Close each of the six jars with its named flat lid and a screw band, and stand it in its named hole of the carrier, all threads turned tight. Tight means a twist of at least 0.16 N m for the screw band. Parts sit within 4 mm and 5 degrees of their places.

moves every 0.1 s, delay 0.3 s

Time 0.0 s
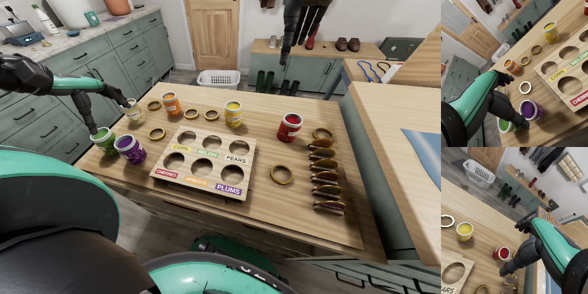C552 R535535348499600500538501593096t515488623i521606624m504606625r487607622l472604602e584516269 L418563331500600500462500407096t515512623i521394624m504394625r487393622l472396602e385573253 E522545

hold
R500504500 L500503500e503506503
R501512501e504502499 L500511500e507519508
R501522502499500500500e506507500 L501520501499500500500e511531512
R501526502e507512501 L501526502e512536511
R500524501e506515502 L501525501e512535510
R500519499e506515503 L500521499e510532510
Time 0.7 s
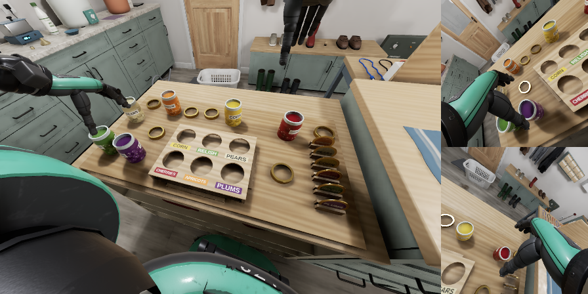C553 R535535347499600500538501593096t515488623i521606624m504606625r487607622l472604602e584513268 L418564330500600500462500407096t515512623i521394624m504394625r487393622l472396602e386573254 E522545

R499510497501500500500e504510502 L499511498e507525513
R499500497e502502500 L499503498501500500500e504514510
Re500497499 L500499499e502504504
hold
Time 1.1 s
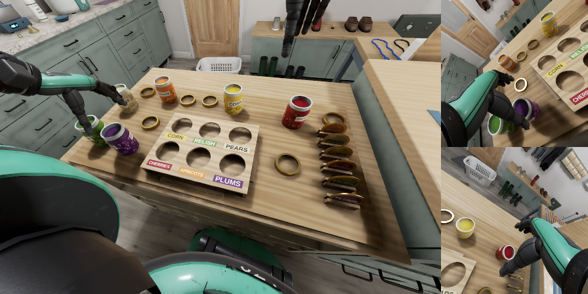C555 R533534343499600499537501593096t515488623i521606624m504606625r487607622l472604602e584508264 L416562325500600499462500407096t515512623i521394624m504394625r487393622l472396602e389577253 E522545

hold
hold
B498499502
L500500500 B490494510
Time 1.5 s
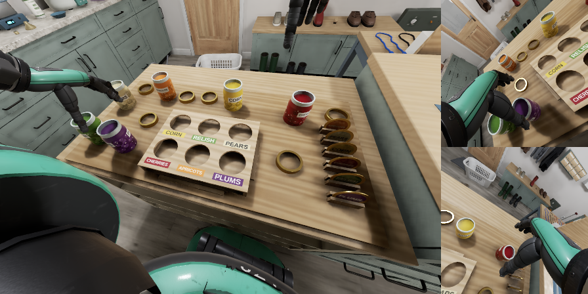C556 R532531341499600500537500593096t515488623i521606624m504606625r487607622l472604602e585506263 L416560324500600501463501407096t515512623i521394624m504394625r487393622l472396602e390578255 E522545

B478486521
B468479531
B465478533
B471482527
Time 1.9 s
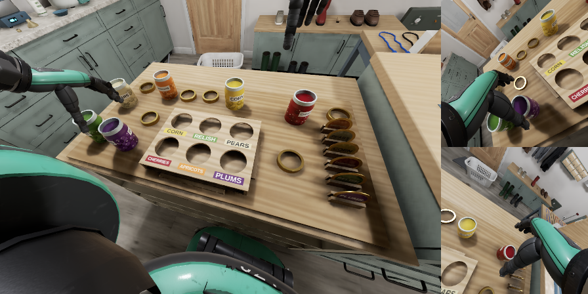C556 R532532341499600499537501593096t515488623i521606624m504606625r487607622l472604602e585506262 L416561324500600500463500407096t515512623i521394624m504394625r487393622l472396602e390578255 E522545

B485491514
hold
hold
hold
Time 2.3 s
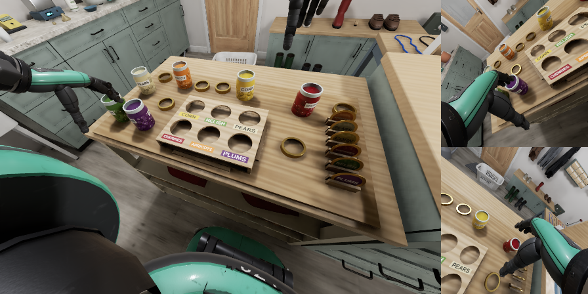C555 R532531342499600501537500593096t515488623i521606624m504606625r487607622l472604602e585507266 L416560325500600501463501407096t515512623i521394624m504394625r487393622l472396602e390579258 E522545

hold
hold
hold
hold
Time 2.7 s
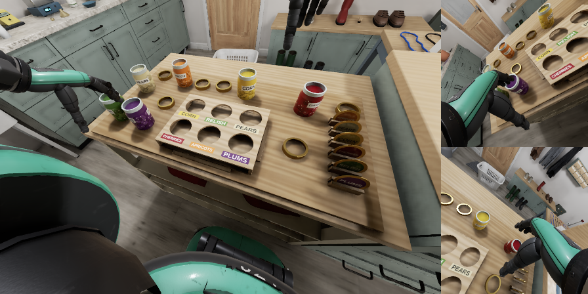C556 R532532341499600499537501593096t515488623i521606624m504606625r487607622l472604602e585506262 L416561324500600500463500407096t515512623i521394624m504394625r487393622l472396602e390578253 E522545

hold
hold
hold
E494496
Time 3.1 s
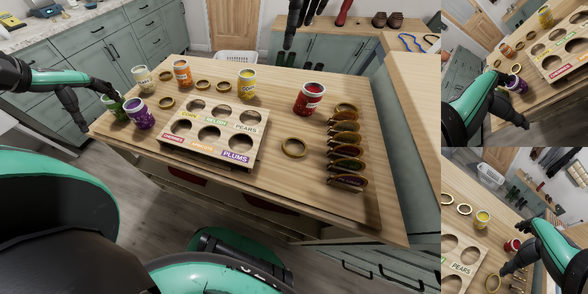C556 R532532342499600500537501593096t515488623i521606624m504606625r487607622l472604602e585506263 L416560324500600500463500407096t515512623i521394624m504394625r487393622l472396602e390578254 E522545

E474482
E445462
E422447
E419445
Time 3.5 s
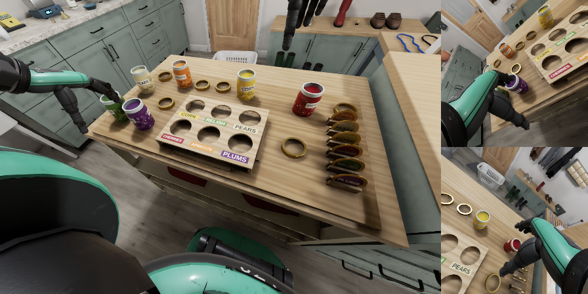C555 R531532342499600500537501593096t515488623i521606624m504606625r487607622l472604602e584507264 L415560323500600500464500407096t515512623i521394624m504394625r487393622l472396602e390579253 E521545

E440459
hold
hold
hold
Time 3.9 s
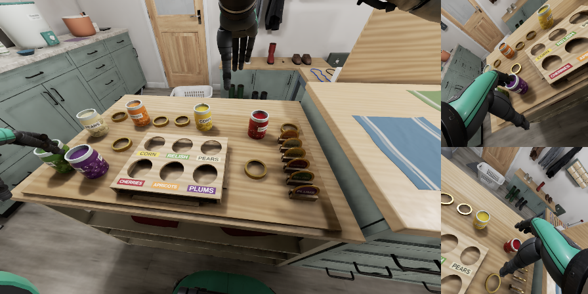C545 R498536344499600499509501600096t515488623i521606624m504606625r487607622l472604602e571510285 L391564293500600500491500400096t515512623i521394624m504394625r487393622l472396602e387582219 E505533

hold
hold
hold
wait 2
Ri501500500m501500500r500484501l500495502
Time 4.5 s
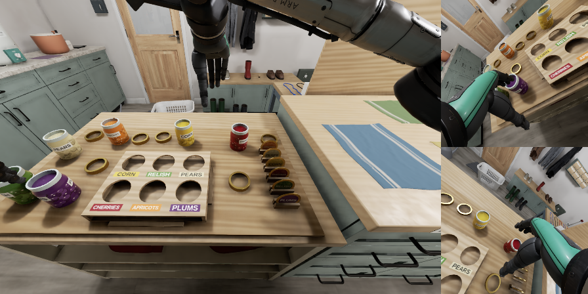C542 R489537343499600499501501600096t515488623i521606624m504606625r487607622l472604602e566512289 L386565284500600500499500400096t515512623i521394624m504394625r487393622l472396602e388583210 E500530

Ri502500500r500456492l502471507
Rm502500500r502437465l506442492
Ri502500500r503451448l507441464
Rr503477456l505465455
Rl501491468
Rr500500495l500501486
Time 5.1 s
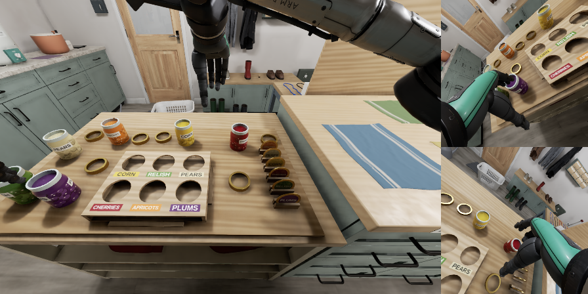C542 R489537343499600499501501600096t515488623i523605624m505606625r488563613l473574609e566512289 L386565284500600500499500400096t515512623i521394624m504394625r487393622l472396602e388583210 E500530

Rt500501500i500496501m500498500r500500496l501500494
Rt500507501i500490501m500493500
R500500500500501500500t500511501i500486501m500488500l500500498
Rt500515501i500488500m500488500
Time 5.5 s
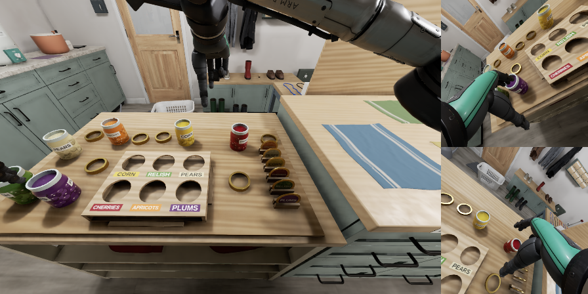C542 R489537343500600499501501600096t515488623i524605624m506606625r490540569l478539564e566512289 L386565284500600500499500400096t515512623i521394624m504394625r487393622l472396602e388583210 E500530

Rt500513500i500489500m500488500
Rt500512500i500489500m500488500
Rt500513500i500489500m500488500
Rt500514500i500489500m500488500
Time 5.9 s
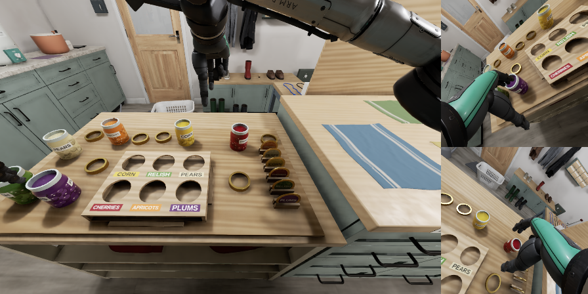C542 R489537343500600499502501600080t515499624i524591626m506595625r490540566l479539560e566511289 L386565284500600500499500400096t515512623i521394624m504394625r487393622l472396602e388583210 E500530

Rt500511500i500488500m500488500
Rt500510500i500488500m500488500
Rt500509500i500494500m500488500 L501500501
Rt500508500i500495500m500495500 L503500504501501498500
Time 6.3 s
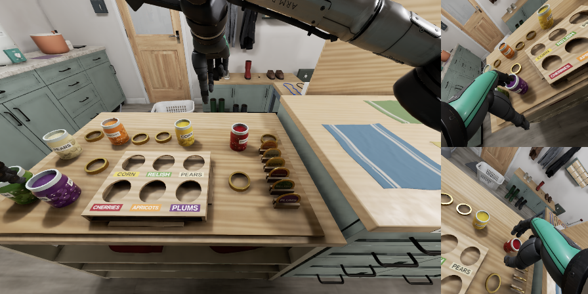C542 R489537343500600499502501600051t515514624i524578626m506581625r490540566l479539560e566511289 L386565284500600500499500400096t515512623i521394624m504394625r487393622l472396602e388583210 E500530

Rt500503500m500496500 L505501510502501496500
Rt500499500i500498500m500499500 L509502517503502493500e502504510
Rt500504499i500496499m500496499r500501499l500500499 L513502523504503490500e503506514
Rt500501500i500499500m500499500l501500500 L517502528505504487500e504507517
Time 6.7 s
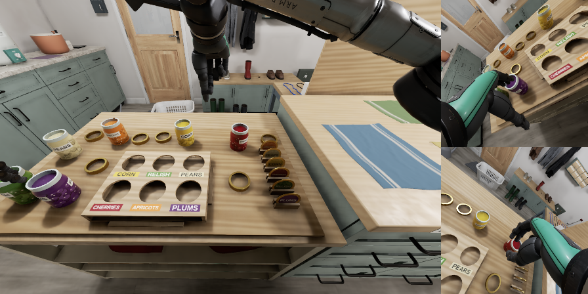C542 R489537343500600499502501600027t515526624i524568626m506567625r490540566l479539560e566512289 L387566285501600501498501400096t515512623i521394624m504394625r487393622l472396602e388584210 E500530

Rt500505499i500497499m500498499l500500499 L522502533506505485500e504507520
Rt500500501i500501500m500501500l500500501 L528500538506505483500e505507523
Ri500501500r500500501 L533499543506505482500e505507527
L538496546506506480500e507506530
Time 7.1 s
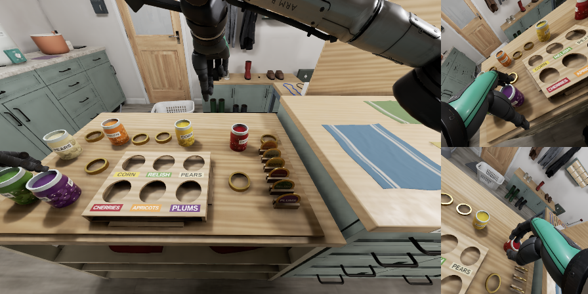C542 R489537343500600499502501600021t515528624i524564625m506565625r490540566l479539559e566512289 L393567294515599505495506400096t515512623i521394624m504394625r487393622l472396602e389585216 E500530

L543494547505507478500
L549491548504507478500
Rl500500499 L554490547503507478500
Rt500500499 L558487547501507478500e510499537
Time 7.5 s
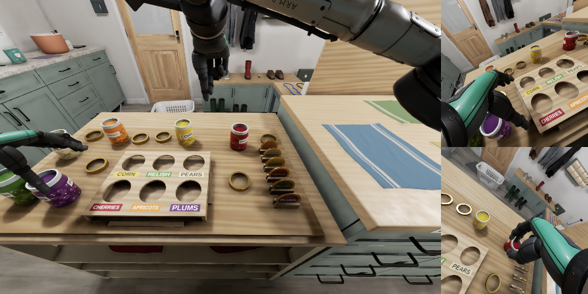C542 R489537343500600499502501600022t515528625i524565625m506565625r491541566l479539560e566512289 L407566311540591510489515402096t515512623i521394624m504394625r487393622l472396602e391587227 E500530

L561485545499507478500e509495537
L563485542498506480500e509492536
L564485538496506481500e511490536
L563487535495505483500e511488535
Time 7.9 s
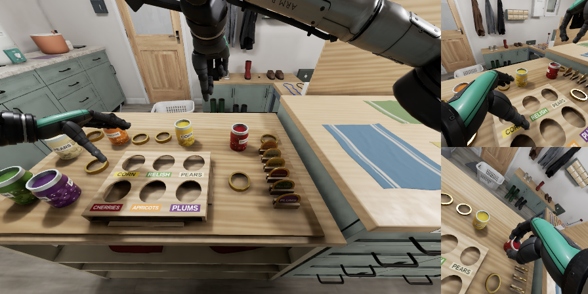C542 R489537343500600499502501600022t515528625i524565625m506566625r491541566l478539560e566512289 L430561330567574506484522404096t515512623i521394624m504394625r487393622l472396602e395588242 E500530

L561489532494504486500e510486533
L559491529493503488500e510483531
L555493526493501490500e509481529
L549496524493500492500e508481525
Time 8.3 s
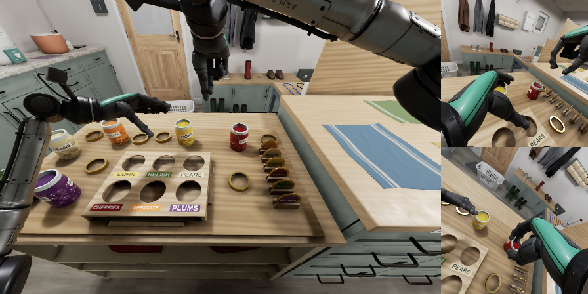C542 R489537343500600499502501600022t515528624i524565625m506566625r491541566l478539559e566511289 L456555346584554494480520404096t515512623i521394624m504394625r487393622l472396602e399583257 E500530

L543500522493499494500e508481523
L538501520493498496500e507480521
L532503518494497498500e506480518
L525504517495496498500e505482515
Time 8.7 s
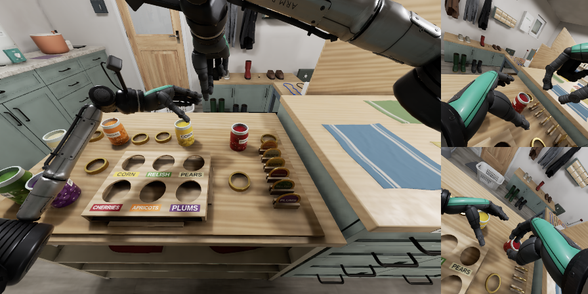C542 R489537343500600499502501600022t515528624i524565625m506566625r491541566l478539559e566511289 L479552356590540486479512403096t515512623i521394624m504394625r487393622l472396602e403575270 E500530

L519504516496496499500e504483512
L514504513497496500500e503485510
L511503511498497500500e502488508
L507502509499497500500e502491506
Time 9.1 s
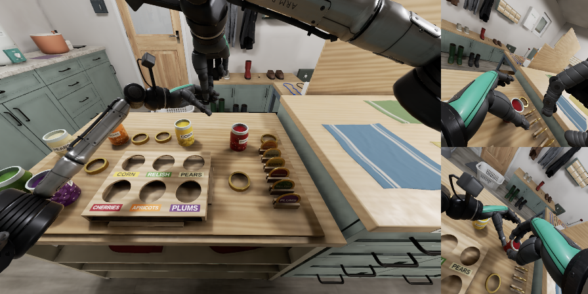C542 R489537343500600499502501600022t515528624i524565625m506566625r491541566l478539559e566511289 L493553364592535485482504402096t515512623i521394624m504394625r487393622l472396602e406567278 E500530

L504502506499498500500e501494504
L502500503
hold
hold
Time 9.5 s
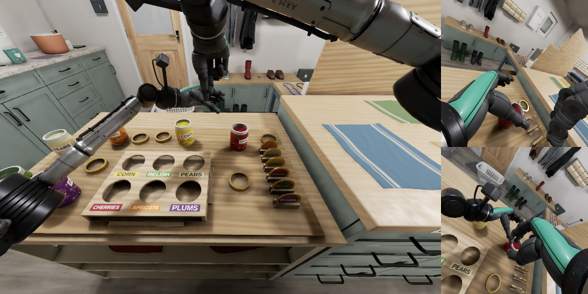C542 R489537343500600499502501600022t515528624i524565625m506566625r491541566l478539559e566512289 L498554369593534487486500401096t515512623i521394624m504394625r487393622l472396602e407562281 E500530

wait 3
R499500499500500501500
R495501497498500504500
R491503495496501508500e504500499
R487504493495501512500e504498499
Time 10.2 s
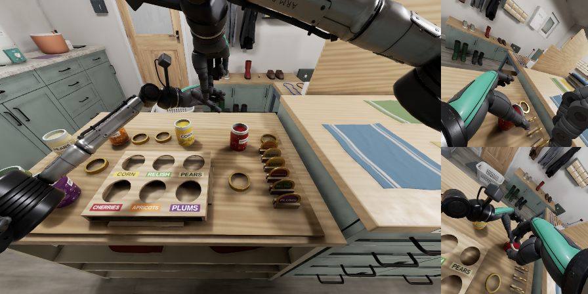C542 R489537343499600499502501600022t515528624i524565625m506566625r491541566l478539559e566511289 L499554370593534488487500401096t515512623i521394624m504394625r487393622l472396602e408561282 E500530

R482504490493502516500e505499499
R478504487490503520500e507501499
R475501485487505523500e508503499
R472498482484506527500e509503499
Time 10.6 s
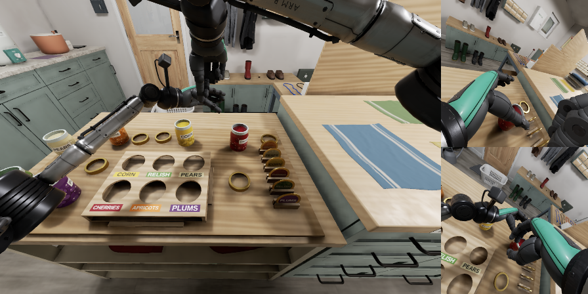C542 R485538341489599495503505600022t515528624i524565625m506566625r491541566l478539559e567512289 L499555370593534488487500401096t515512623i521394624m504394625r487393622l472396602e408561282 E500530

R470495479480508530500e511502498
R470489477476511533500e513501497
R470481477471513535500e513502497
R472473479466516536500e512502497
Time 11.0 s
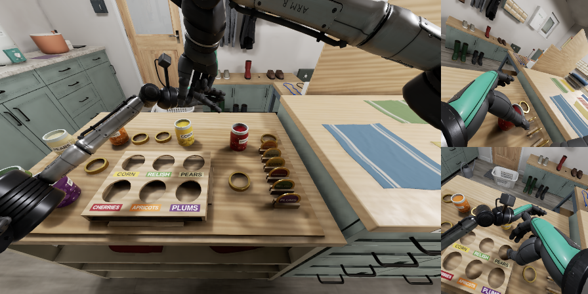C542 R473538334458588480504524597022t515528624i524565625m506566625r491541566l478539559e570512289 L499554370593534488487500401096t515512623i521394624m504394625r487393622l472396602e408561282 E500530

R476467484461518537500e512502497
R483461491456520539500e515503496
R490457500451522539500e516506496
R499454511446523539500e516504495
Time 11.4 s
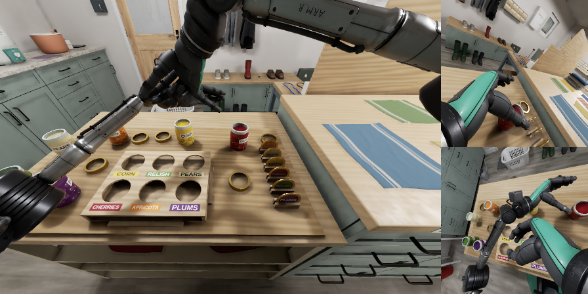C542 R459530325418546465501561579022t515528624i524565625m506566625r491541566l478539559e574513287 L499554370593534488487500401096t515512623i521394624m504394625r487393622l472396602e408561282 E500530

R508456521442524539500e516506495
R517461531438524539500e516504494
R522468535438523539500e514502494
R522476532440522537500e510496493
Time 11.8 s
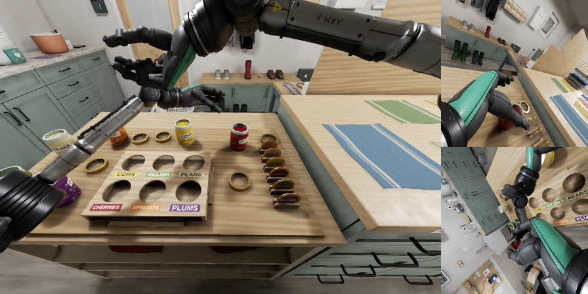C542 R453510325404476488474593527022t515528624i524565625m506566625r491541566l478539559e580514285 L499554370593534488487500401096t515512623i521394624m504394625r487393622l472396602e408561282 E500530

R521487526444521535500e507492494
R522496521447521534500e505488492
R526513521447522531500e505487492
R530522518449524530500e505487492
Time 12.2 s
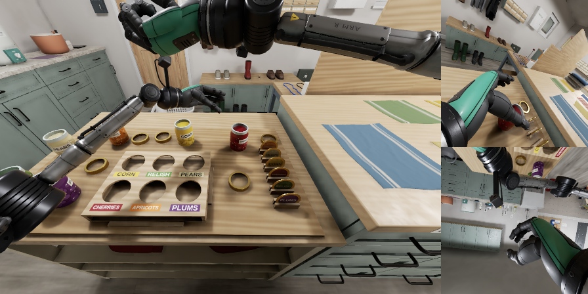C542 R462496341434449555427562471022t515528624i524565625m506566625r491541566l478539559e586514283 L499555370593534488487500401096t515512623i521394624m504394625r487393622l472396602e408561282 E500530

R534534513451526529500e505488492
R537541507454528527500e504488492
R540547500456530524500e504489492
R543549492460532521500e504488491
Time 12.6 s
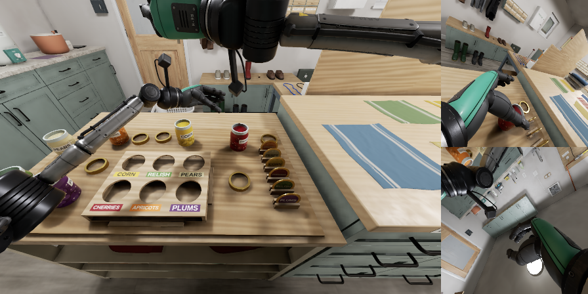C542 R475501352477488596403498476022t515528624i524565625m506566625r491541566l478539559e588509280 L499555370593534488487500401096t515512623i521394624m504394625r487393622l472396602e408561282 E500530

R544549484464534518500e503487491
R544547477468535515500e502488492
R544543472472534511500e501490493
R543538469476533508500e501490493
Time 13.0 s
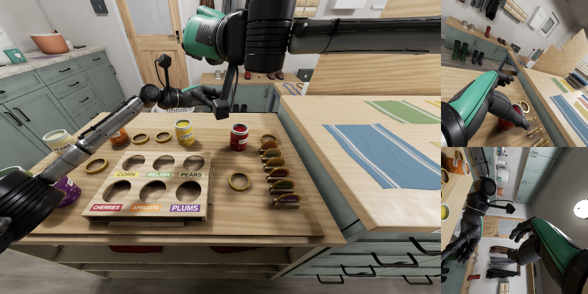C542 R492522351511546588412464530022t515528624i524565625m506566625r491541566l478539559e590504276 L499555370593534488487500401096t515512623i521394624m504394625r487393622l472396602e408561282 E500530

R541532467479532505500e501490493
R537526466483530503500e500491494
R534521466486527500500e499494496
R530515469489523499500e501494495
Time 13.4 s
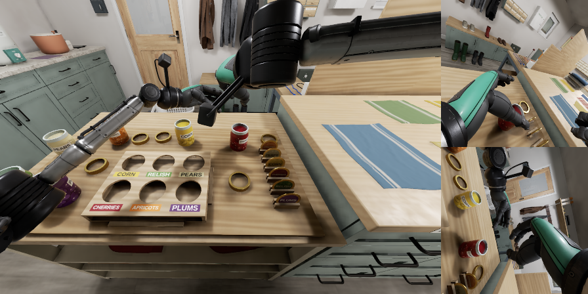C542 R512542339534580550445474579022t515528624i524565625m506566625r491541566l478539559e591500273 L499554370593534488487500401096t515512623i521394624m504394625r487393622l472396602e408561282 E500530

R525511473491520498500e499495497
R521507477493516497500e499495497
R515505482494512497500e499496498
R511503487496509498500
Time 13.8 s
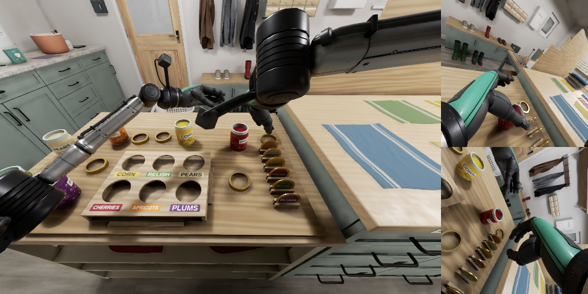C542 R527551324545588517481491598022t515528624i524565625m506566625r491541566l478539559e592498270 L499554370593534488487500401096t515512623i521394624m504394625r487393622l472396602e408561282 E500530

R506501492498505499500
R502500497499502499500
hold
hold
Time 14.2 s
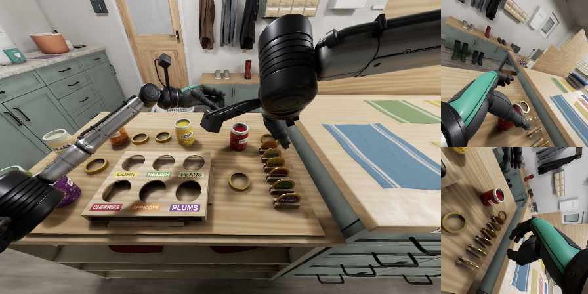C542 R534554315549587501500499600022t515528624i524565625m506566625r491541566l478539559e592496269 L499554370593534488487500401096t515512623i521394624m504394625r487393622l472396602e408561282 E500530

R500506500 L500504500
R500514500 L500511500
R500526500 L501519499
R500534501 L500525499
